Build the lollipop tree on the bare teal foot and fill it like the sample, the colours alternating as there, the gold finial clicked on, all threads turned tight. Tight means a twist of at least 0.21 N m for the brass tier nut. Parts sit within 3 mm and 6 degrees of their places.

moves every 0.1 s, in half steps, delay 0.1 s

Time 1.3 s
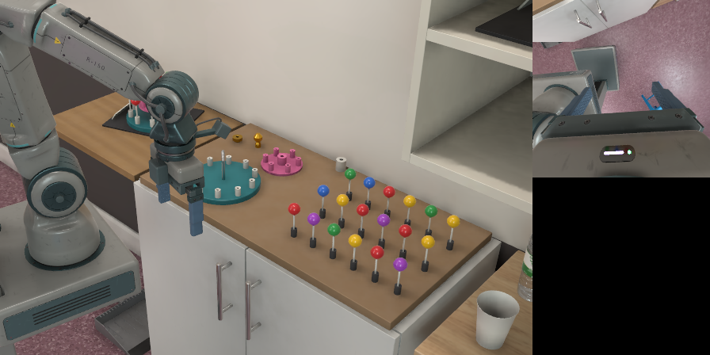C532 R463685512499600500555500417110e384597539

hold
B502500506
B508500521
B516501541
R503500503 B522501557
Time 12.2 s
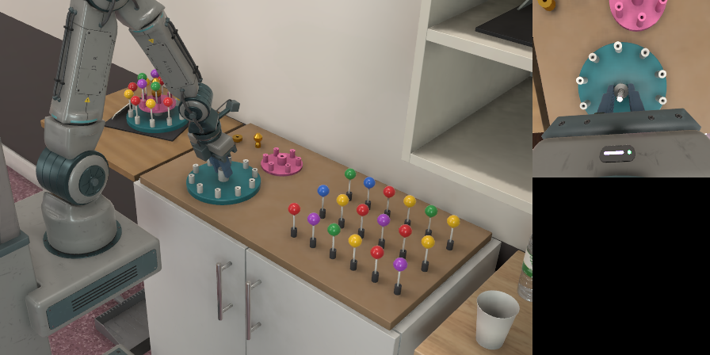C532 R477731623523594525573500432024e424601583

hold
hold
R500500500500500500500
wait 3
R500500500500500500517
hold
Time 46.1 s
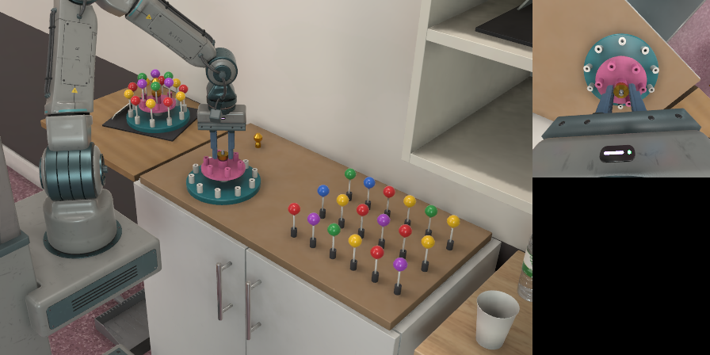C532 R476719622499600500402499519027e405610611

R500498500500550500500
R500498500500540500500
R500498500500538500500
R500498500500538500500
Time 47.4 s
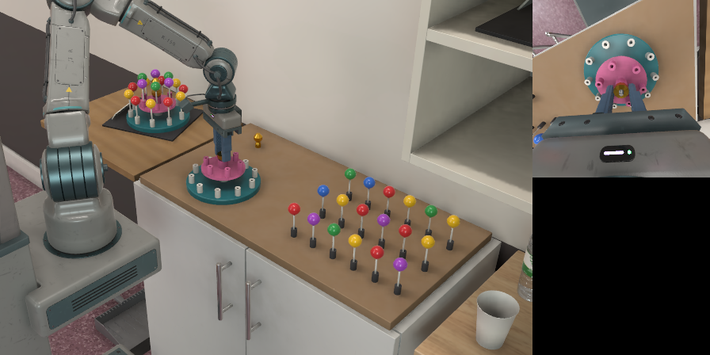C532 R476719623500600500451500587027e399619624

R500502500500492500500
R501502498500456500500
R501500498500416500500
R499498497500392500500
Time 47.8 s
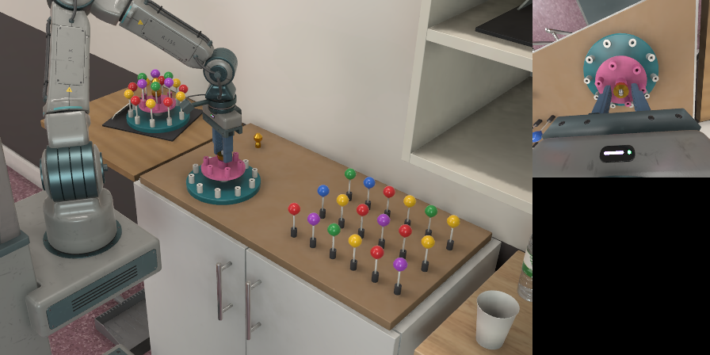C532 R476719623500600500442500582036e399618622

R500500500500388500500
R499500502500388500500
R500500500500388500500
R500498500500386500500
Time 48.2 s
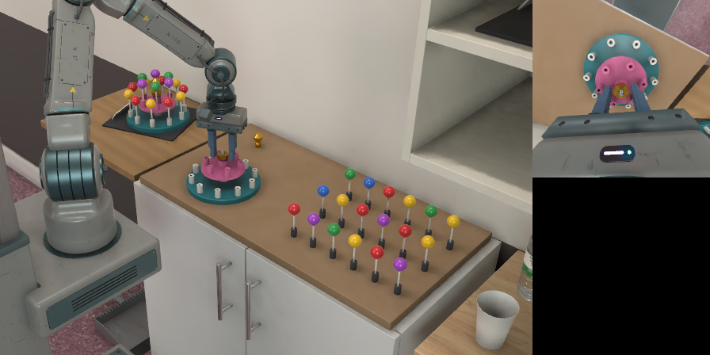C532 R476719623500600500402500519036e405610612

R500498500500386500500
R500500500500388500500
R500500500500388500500
R500500500500388500500
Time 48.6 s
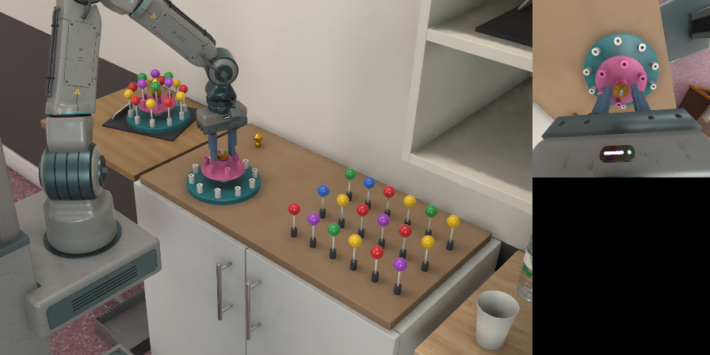C532 R476719623500600500417500444036e411605602

R500498500500388500500
R500500500500388500500
R500500500500386500500e513494480
R500500500500386500500
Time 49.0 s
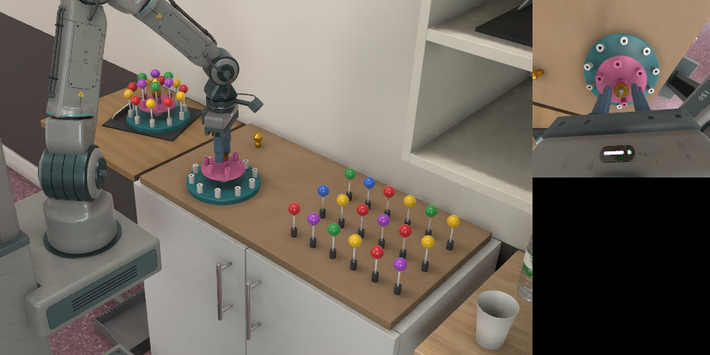C532 R476719623500600500481500402036e416603596

R500500500500388500500
R500500500500388500500
R500500500500388500500
R500498500500386500500
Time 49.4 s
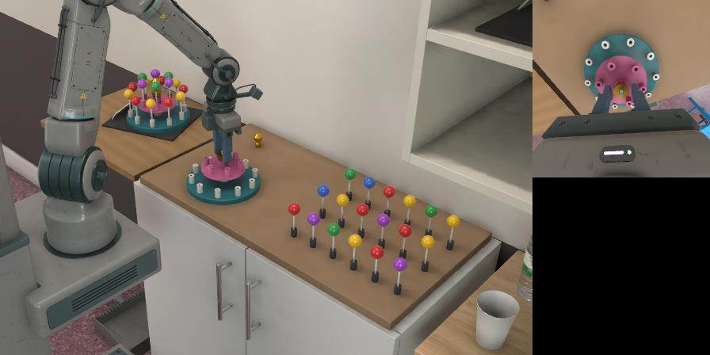C532 R476719623500600500556500417036e419602592

R501500498500386500500
R500500500500386500500
R500500500500388500500
R500498500500388500500
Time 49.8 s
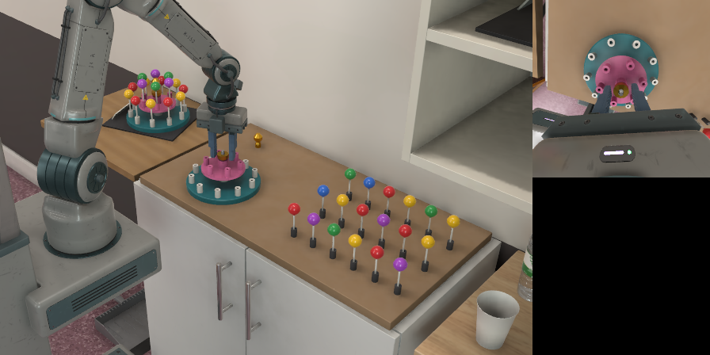C532 R476719622500600500598500481036e421601588

R500500500500394500500
R500500500500430500500
Re497500503
hold
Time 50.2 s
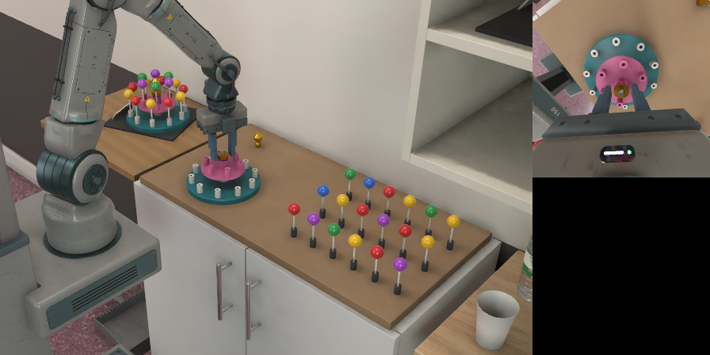C532 R476719623499600500588501547036e423601586

R500500500500500500500
hold
hold
R500500500500500500482
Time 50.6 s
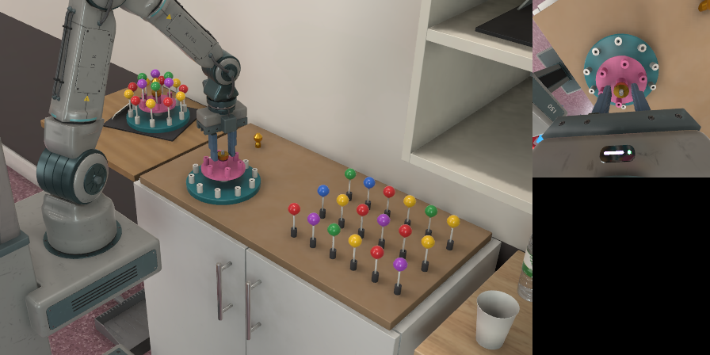C532 R476719622499600500587501549036e422601587

hold
R500500500
hold
R500500500500524500500
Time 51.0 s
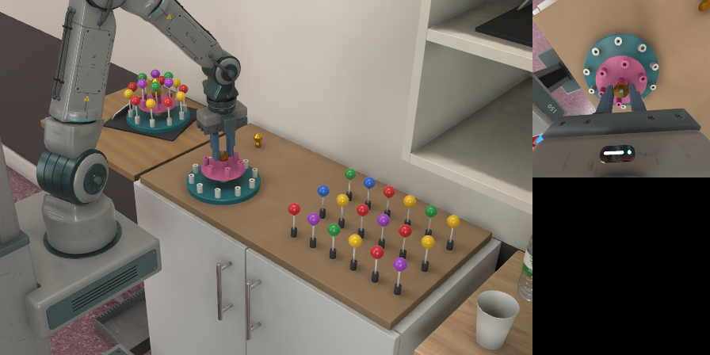C532 R476719622499600500587501549027e422601587

R500500500500564500500
R500500500500596500500
R500500500500608500500
R500500500500610500500
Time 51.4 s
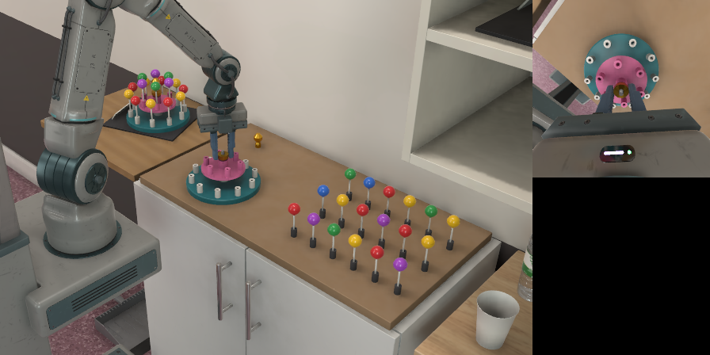C532 R476719622499600500599501514027e422601588

R500500500500610500500
R500500500500610500500
R500500500500610500500e485504520
R500500500500610500500
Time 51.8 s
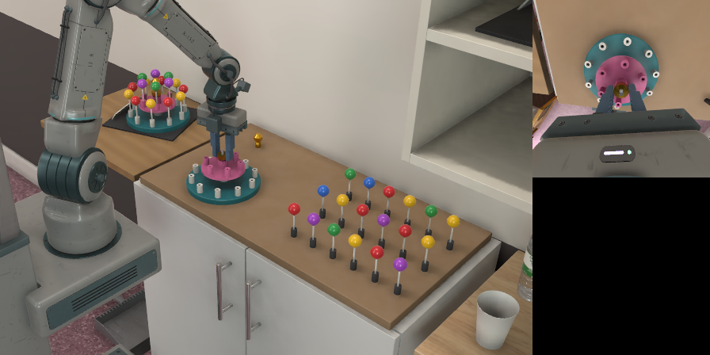C532 R476719622500600500581500442027e420602590

R500500500500610500500
R500500500500610500500
R500500500500610500500
R500500500500608500500
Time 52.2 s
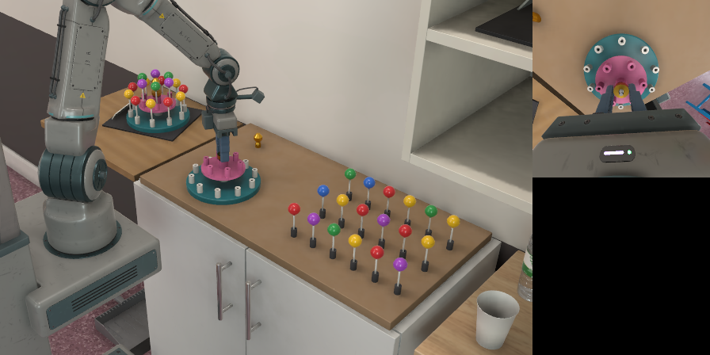C532 R476719623500600500509500400027e416603595

R500500500500608500500e481508529
R500500500500610500500
R500500500500610500500
R500500500500610500500
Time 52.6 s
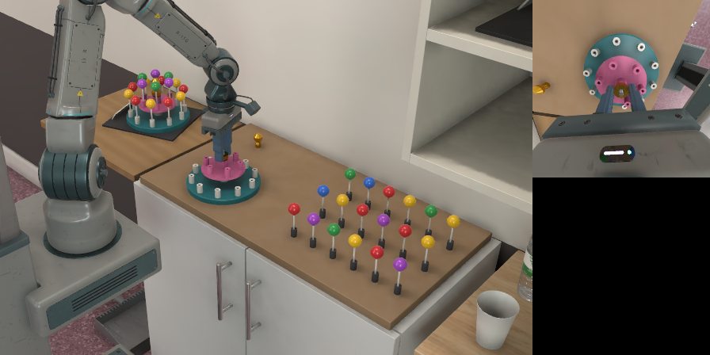C532 R476719623500600500446500416027e413604599

R500500500500610500500
R500500500500610500500e473520543
R500500500500610500500
R500500500500598500500
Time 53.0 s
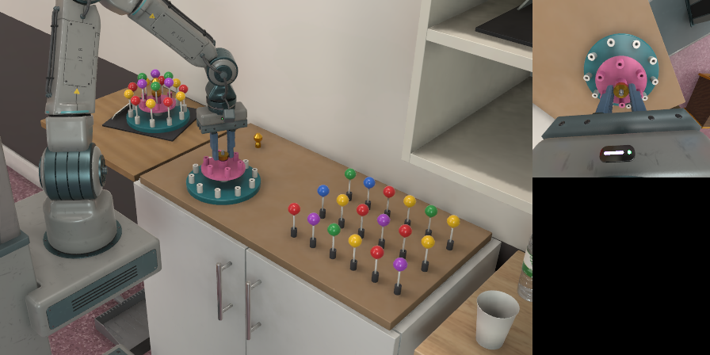C532 R476719623500600500403500477027e409607606

R500498500500578500500
R500498500500558500500
R500498500500542500500
R500498500500528500500
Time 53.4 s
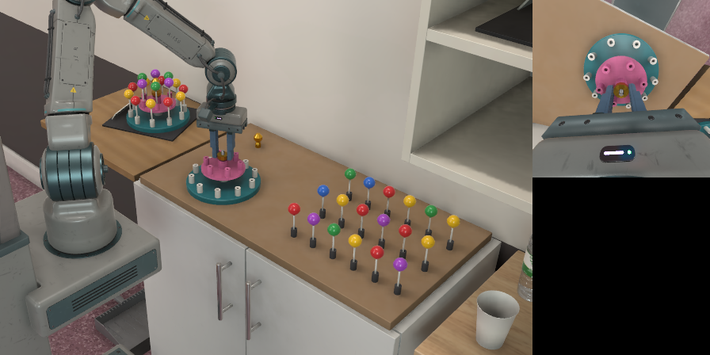C532 R476719623500600500406500533027e405611613

hold
hold
hold
hold
R498500499500508500500
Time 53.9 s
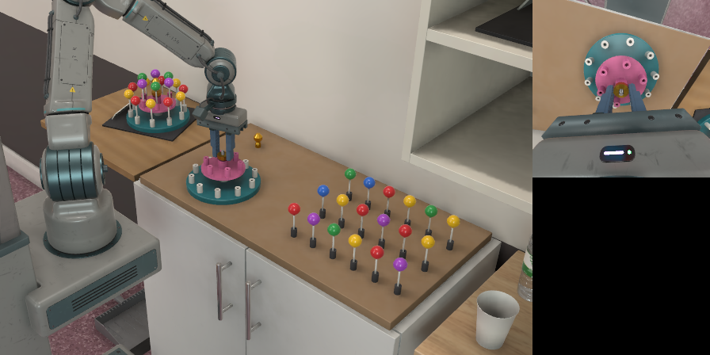C532 R476719623500600500410500544027e404612614

R498500499500516500500
R500500500500522500500
R500500500500522500500
R500500500500522500500
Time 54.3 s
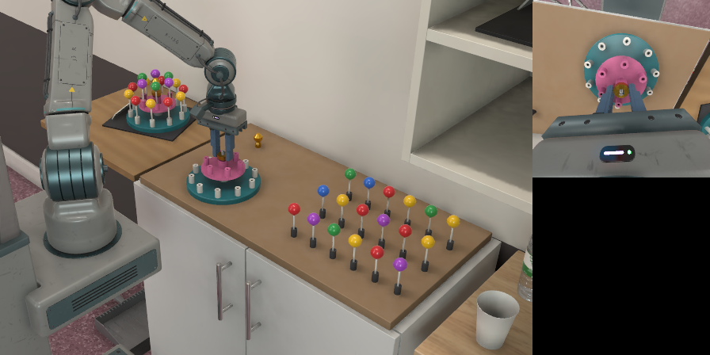C532 R476719623500600500415500553027e403613615

R498500499500520500500
R498500499500514500500
hold
hold
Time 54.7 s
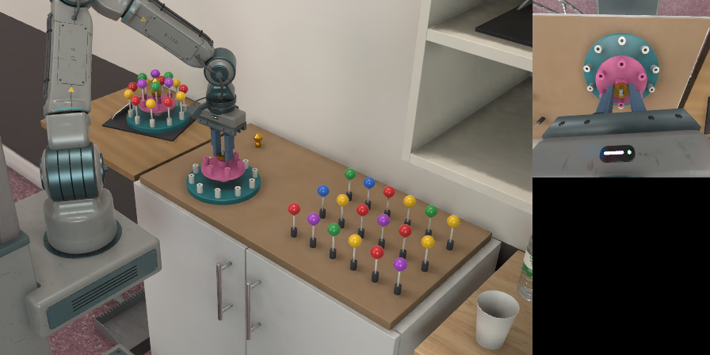C532 R476719623500600500421500561027e402614617

R500500500499502502530
hold
R500500500500502500500
hold
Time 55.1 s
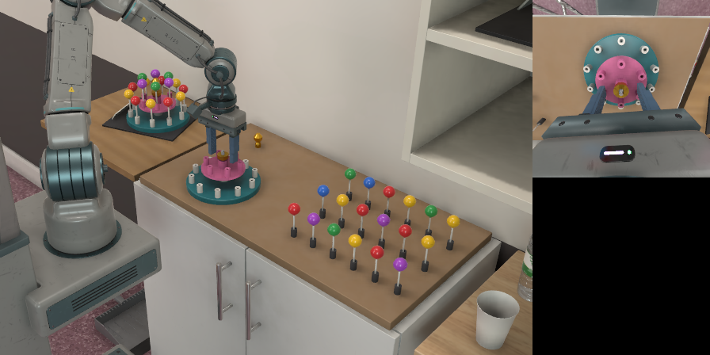C532 R476719623500600500422500562056e402614617

R500496500
R500482500
R502466501500498500500
R505460509500486500500
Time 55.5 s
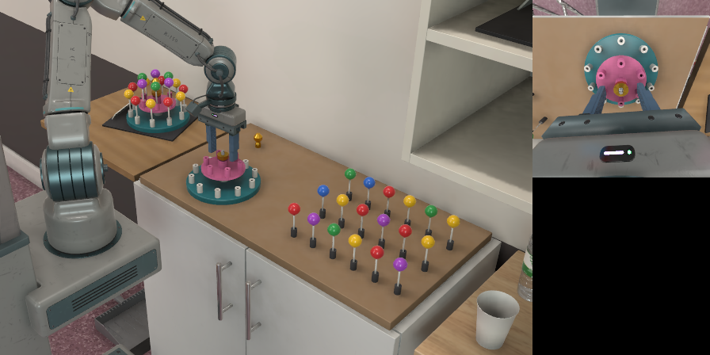C532 R476717623500600500422500562056e401613617

R510464522500474500500
R515478535500466500500
R519490543500462500500
R521500546500460500500
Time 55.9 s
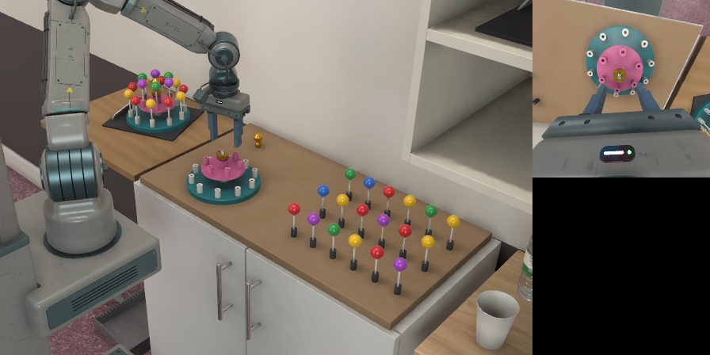C532 R479711629500600500410500544056e402612614

R521502546500460500500
R522504544500462500500
R520506545500462500500
R520508545500462500500
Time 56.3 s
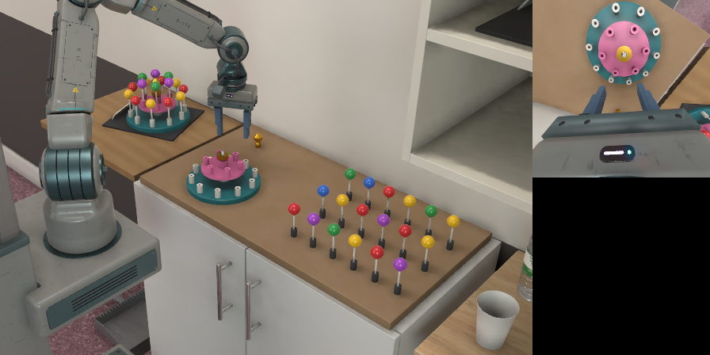C532 R483711637500600500402500521056e406613616

R520508545500462500500e521518522
R522508544502462501500e524520521
R521510546502462501500
R521508546501460498500
